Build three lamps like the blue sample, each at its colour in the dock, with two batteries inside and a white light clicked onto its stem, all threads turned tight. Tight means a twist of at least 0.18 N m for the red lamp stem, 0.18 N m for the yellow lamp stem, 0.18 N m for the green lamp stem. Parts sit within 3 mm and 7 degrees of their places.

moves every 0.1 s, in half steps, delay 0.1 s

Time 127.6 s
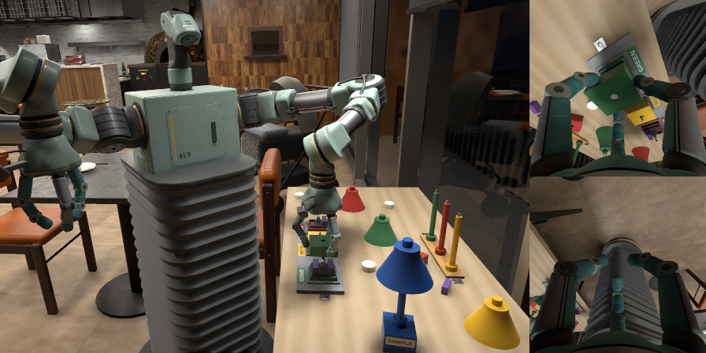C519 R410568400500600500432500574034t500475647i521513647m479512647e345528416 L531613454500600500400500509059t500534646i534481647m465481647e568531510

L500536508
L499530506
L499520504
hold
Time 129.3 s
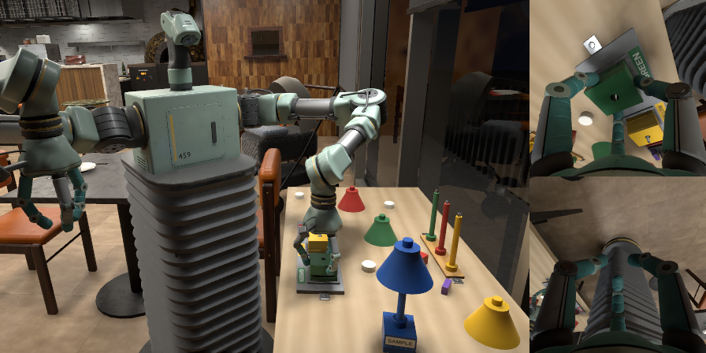C519 R410568400500600500432500574034t500475647i521513647m479512647e345528416 L532626455498600498401499510059t500534646i533481647m465481647e570541511

L502506502i495503498m509503498
L502506502503500496500i492503497m512503496
L501504504500500498500t500498501i488503497m516503496
Lt500496499i485503496m518503495
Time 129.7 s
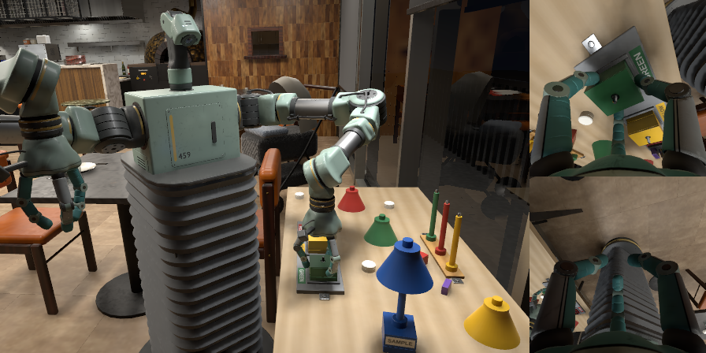C519 R410568400500600500432500574034t500475647i521513647m479512647e345528416 L532627455501600500400501510060t500535647i535482647m465482647e569541509

Lt500495498i482504496m521503494
hold
hold
hold
Lt500499500i498500500m502501500
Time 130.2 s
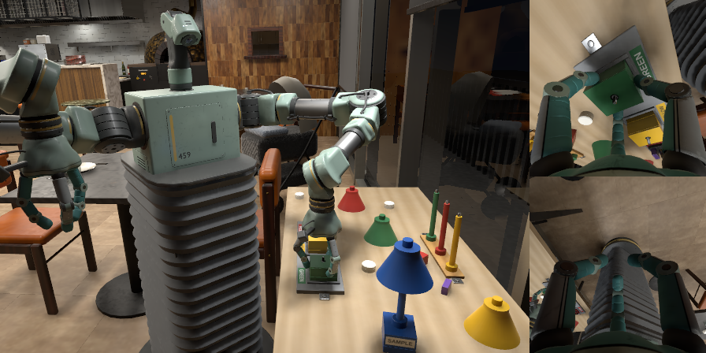C519 R410568400500600500432500574034t500475647i521513647m479512647e345528416 L532628456501600500400501510059t500534647i535482647m466481646e569541508

Lt500500501i499500500m500501500
Lt500502500i501499500m499499500
Lt500503500i502499500m499498500
Lt500504500i503498500m498498500
Lt500510500i507496500m494495500
